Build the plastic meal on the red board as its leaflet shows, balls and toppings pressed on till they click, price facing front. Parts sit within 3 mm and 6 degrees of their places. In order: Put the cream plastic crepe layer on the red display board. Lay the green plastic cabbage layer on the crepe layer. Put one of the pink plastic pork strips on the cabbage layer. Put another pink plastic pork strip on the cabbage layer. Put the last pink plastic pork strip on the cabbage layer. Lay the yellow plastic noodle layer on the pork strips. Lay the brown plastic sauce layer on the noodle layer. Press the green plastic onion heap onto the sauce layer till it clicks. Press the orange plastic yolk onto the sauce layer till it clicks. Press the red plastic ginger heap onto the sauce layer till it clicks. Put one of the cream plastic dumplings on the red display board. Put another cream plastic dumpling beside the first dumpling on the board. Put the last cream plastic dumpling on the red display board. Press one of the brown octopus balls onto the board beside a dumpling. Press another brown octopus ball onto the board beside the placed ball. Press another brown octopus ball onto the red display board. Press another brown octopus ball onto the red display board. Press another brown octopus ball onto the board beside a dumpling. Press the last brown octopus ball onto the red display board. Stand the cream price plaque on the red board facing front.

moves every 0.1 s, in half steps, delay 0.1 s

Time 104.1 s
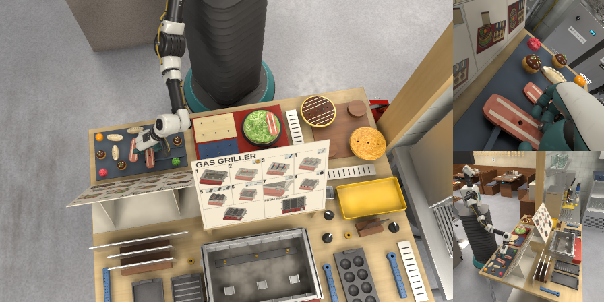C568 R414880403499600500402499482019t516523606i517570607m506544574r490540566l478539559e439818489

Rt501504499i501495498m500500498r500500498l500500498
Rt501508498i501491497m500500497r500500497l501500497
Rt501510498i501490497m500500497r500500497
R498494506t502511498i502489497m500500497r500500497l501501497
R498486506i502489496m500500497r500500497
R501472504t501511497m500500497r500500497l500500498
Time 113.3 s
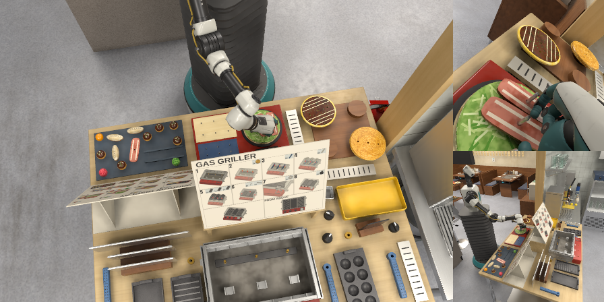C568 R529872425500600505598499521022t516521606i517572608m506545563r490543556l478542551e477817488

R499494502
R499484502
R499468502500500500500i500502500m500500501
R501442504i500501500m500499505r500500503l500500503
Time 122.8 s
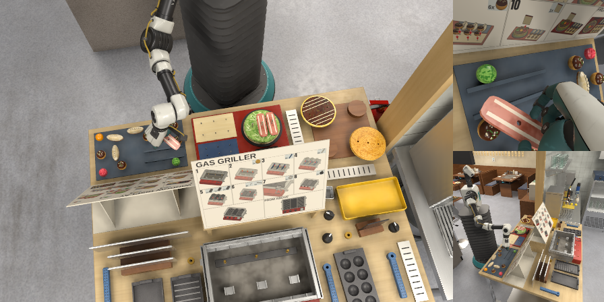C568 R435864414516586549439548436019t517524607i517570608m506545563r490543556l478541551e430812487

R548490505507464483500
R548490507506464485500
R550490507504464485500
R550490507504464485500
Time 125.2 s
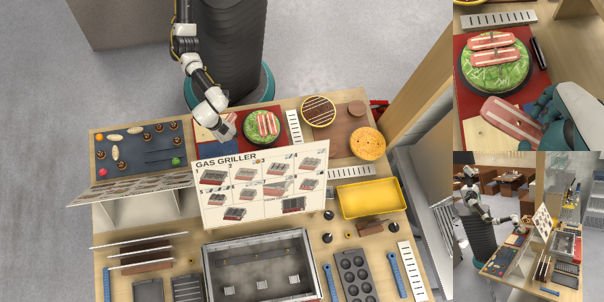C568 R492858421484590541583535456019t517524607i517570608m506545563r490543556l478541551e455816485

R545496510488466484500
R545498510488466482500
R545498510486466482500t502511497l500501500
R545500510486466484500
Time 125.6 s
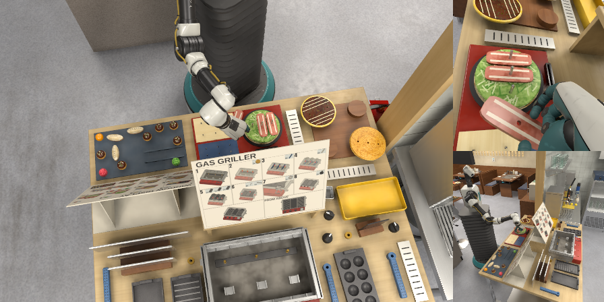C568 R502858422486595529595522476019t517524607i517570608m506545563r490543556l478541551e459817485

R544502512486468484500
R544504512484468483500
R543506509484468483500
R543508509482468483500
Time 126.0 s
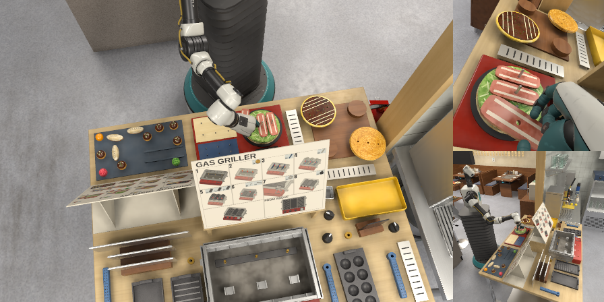C568 R511860423492598516600509497019t518524607i517569608m506545563r490543556l478542551e464818487

R539510510486472484500
R529510508489478489500
R517504507492488492500
R507500504
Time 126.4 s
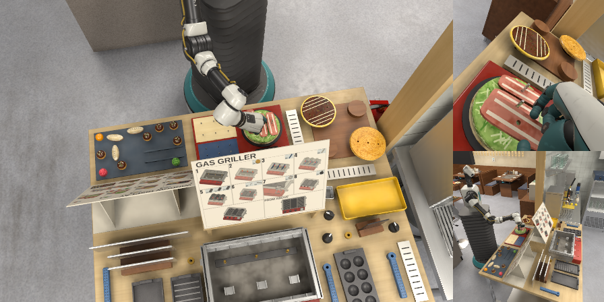C568 R518862423499600506599500514019t518524607i517569608m506545563r490543556l478542551e466819488

hold
R499496502500500500500
hold
R501496502499498502500
R501502502501496504500
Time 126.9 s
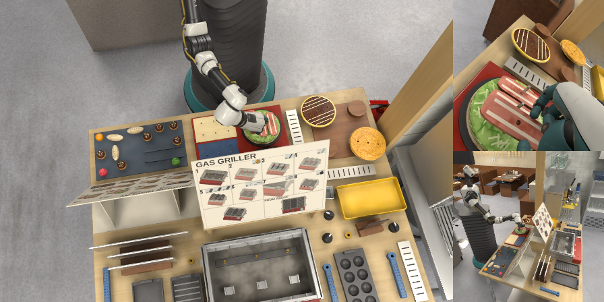C568 R519863423501600505599499515019t518524607i517569608m506545563r490543556l478542551e466819488

R502506501502492507500
R501508502
R501506502
R499506504
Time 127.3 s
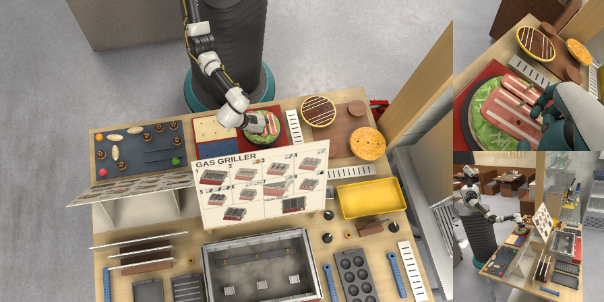C568 R519864423497600506598502519019t518524607i517569608m506545563r490543556l478542551e469817487

R499504504
hold
hold
hold
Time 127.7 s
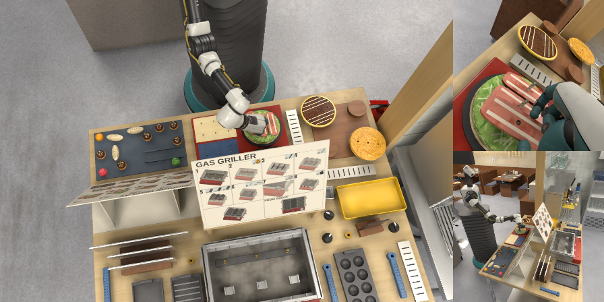C568 R519866423497600506598502519019t518524607i517569608m506545563r490543556l478542551e470818487

R499504502500498500500
R499512502
R501516502498498499500
R501516502498496499500
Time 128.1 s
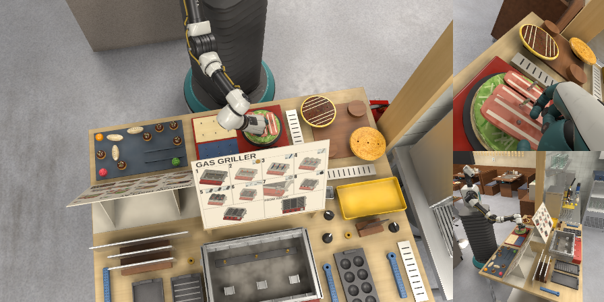C568 R519868423497600506598502520019t518524607i517569608m506545563r490543556l478542551e470817487

R499516504
R499514504498498499500
R501508504
hold
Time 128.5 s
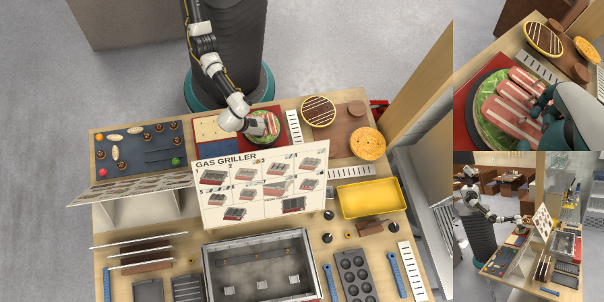C568 R519872423497600505598501522019t518524607i517569608m506545563r490543556l478542551e471817487

hold
hold
Rt500506498i501495498
Rt501500500i500499500
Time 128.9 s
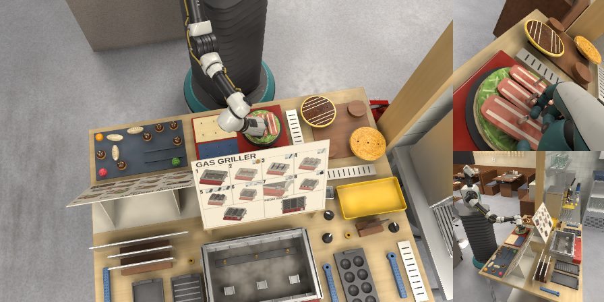C568 R519872423497600505598501522019t518524607i517569608m506545563r490543556l478542551e471817487

Rt500498500i500502500
R499496502t500497500i500503500
hold
R499496502t499499500i499502500m500499504r500498504l501498502
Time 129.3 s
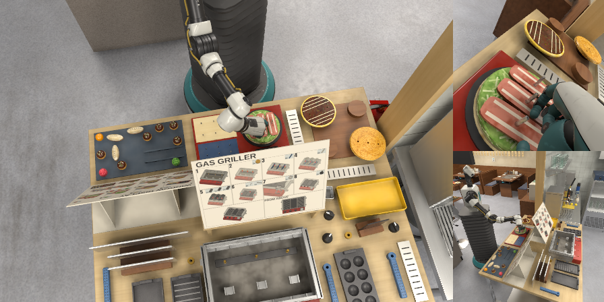C568 R519872423497600505598501522022t518521607i518572608m506545563r490543556l478542551e471817487

R499490502m500500506r500499504l500499502
R499480504t499500499m500500506r500498507l500499504
R501464504m500500506l500499503
R501448504m500499505r500500503l501498504
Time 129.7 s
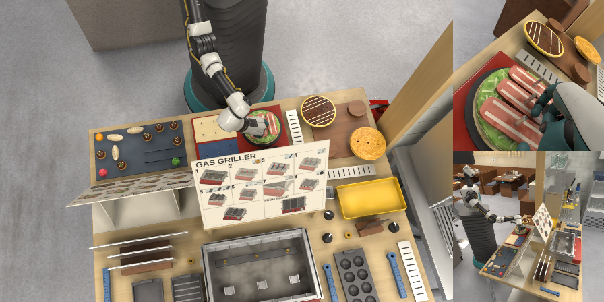C568 R519870423497600505598501522023t517521607i517573608m506545570r490541562l478541554e470818487

R498442516r500500502l501499503
R492454537r500500502l501499503
R493474544m500500501
R497488528r500500501
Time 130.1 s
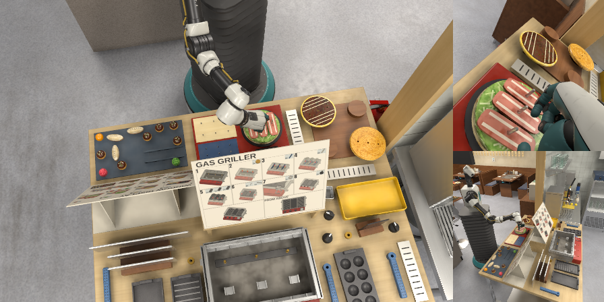C568 R518861428497600505598502522022t517521606i517573608m506544574r490541565l479539558e465821490

hold
hold
hold
hold
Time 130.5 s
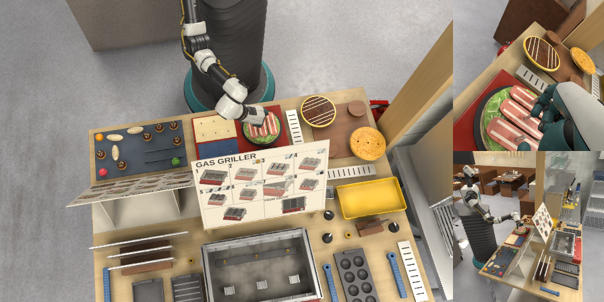C568 R518860429497600505598501522022t517521606i517573608m506544574r490541566l479538559e464822490

R499496504
B501500503
B506502513
B512504528
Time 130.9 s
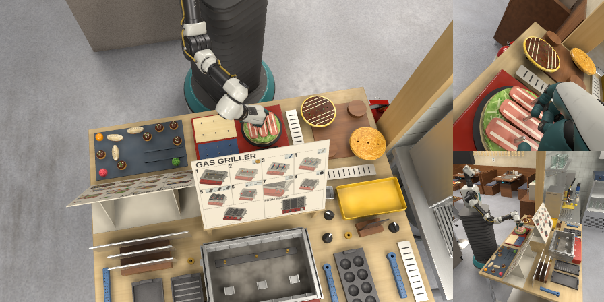C568 R520860430498600505597501523022t517521606i517573608m506544574r490541566l479538559e466822489

B518505542
B523507553
B527509563
B530510570
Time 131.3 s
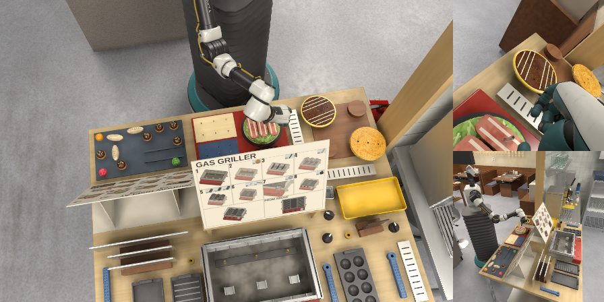C568 R551860430497600505593501537022t517521606i517573608m506544574r490541566l479538559e488822482

B532511575
B531511574
B530511573
B528510566
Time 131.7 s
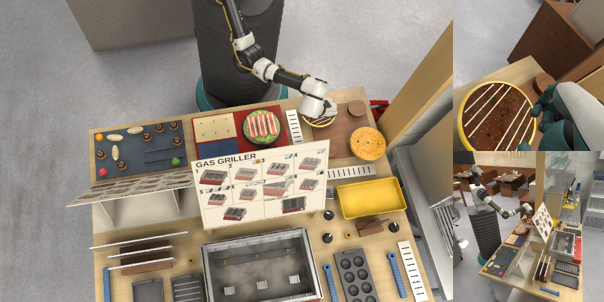C568 R595860440495600504582502557022t517521606i517573608m506544574r490541566l479538559e522822476

B525508558
B520506547
B514504534
B508503519
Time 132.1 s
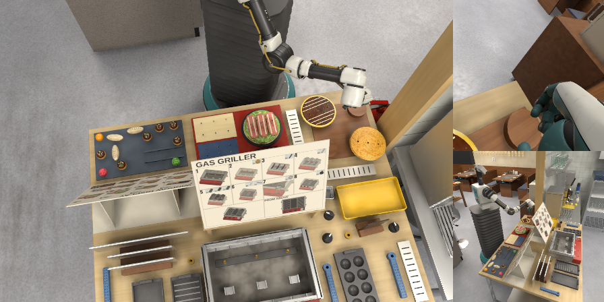C568 R621860452495600503573502568022t517521606i517573608m506544574r490541566l479539559e544822477

hold
hold
hold
hold
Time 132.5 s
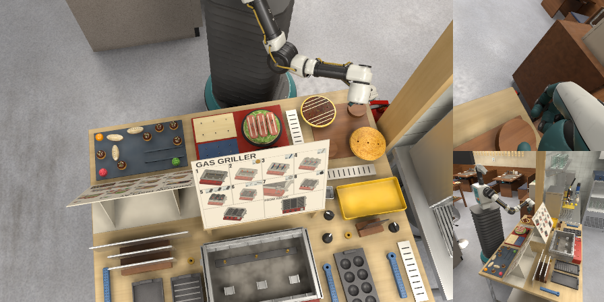C568 R622860453495600503572501569022t517521606i517573608m506544574r490541566l479539559e545822477

hold
hold
hold
hold
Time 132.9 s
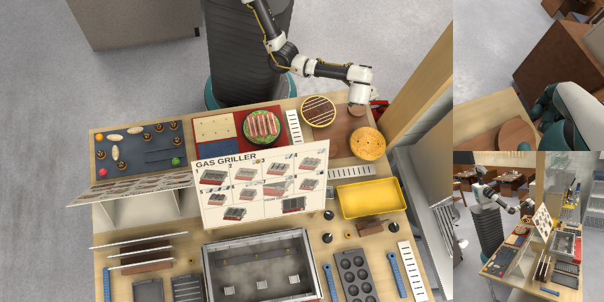C568 R623860453495600503572501569022t517521606i517573608m506544574r490541566l479539559e546822477

hold
hold
hold
Rt500498503i500503505m500500503
Rt501491512i501512514m499503520
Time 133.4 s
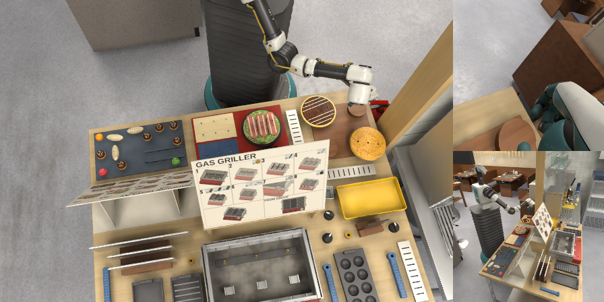C568 R623860453495600503572501569023t517521606i516573608m506544574r490541566l479539559e546822477

Rt501480517i501524516m499520540
Rt501472513i504525510m500553544
Rt500477504i506517502m501552527
Rt497489500m501539508
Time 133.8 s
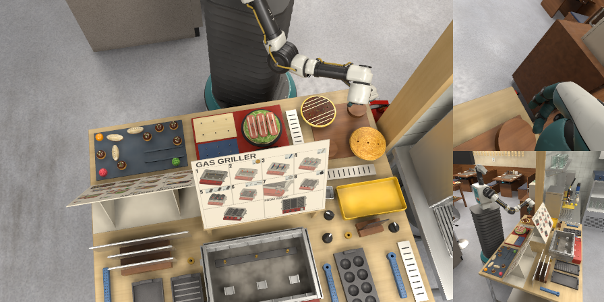C568 R623860453495600503572501569080t518495625i519602625m505579623r490541566l479539559e546822477

Rt497496499i503502500m501517500
hold
hold
R499494498494490500500t500508501i501496501m500495500
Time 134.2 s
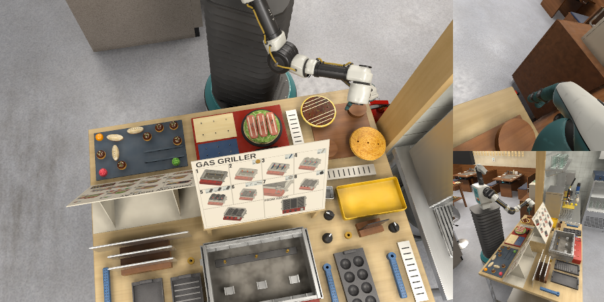C568 R623860453495600503572501569096t515488623i523604625m506606625r490541566l479539559e546822477

R500490492485480502500t500511501i500488500m500488500
R502488486479472503500t500514501m500488500
R503488482474466503500t500512500i500494499m500488500
R501490480472464503500t500512500i500491499m500488500
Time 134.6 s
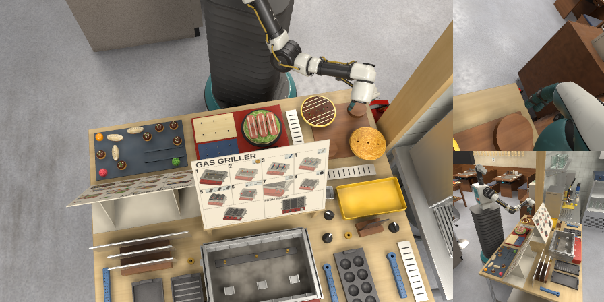C568 R623859450494599492562510578076t515502625i523592626m506594625r490541566l479539559e551819479

R501490480472462503500t500513500i500488500m500488500
R501494482472462505500t500512500i500489500m500488500
R501494482472464505500t500510500i500488500m500488500
R499496481472464503500t500501500i500498500m500499500
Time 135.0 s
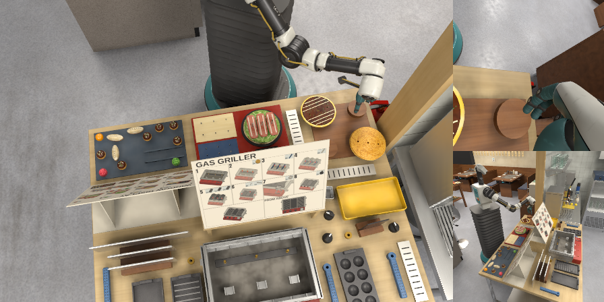C568 R624858444497596471539528588047t515517625i523579626m506578625r490541566l479539559e558817482

R499496479472464503500t500507499i500495500m500496499r500500499l500501499
R499500479472464505500t499500500i500499500m500499500r500500501l500501501
R499500479472464505500t500506499i500495499m500494499r500500499l500501500
R499502481472462503500t500501500i500498500m500498500r500500501l500500501
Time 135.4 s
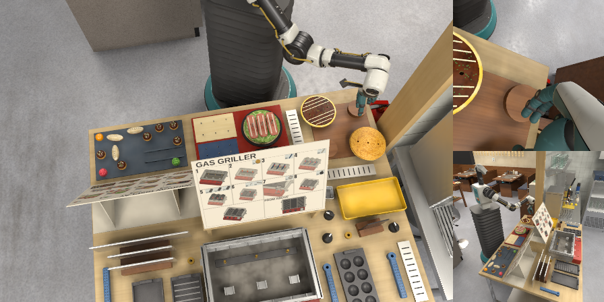C568 R624858439504588454515545588037t515521624i523574625m506573625r490541566l479539559e561817486

R497504481472462503500t501506499i500496499m500497499r500500499l501500500
R497506479472464503500t500499500i500501500m500501500r500500501l500500501
R498506477472464505500i500501500
R497508479472464505500m500501501
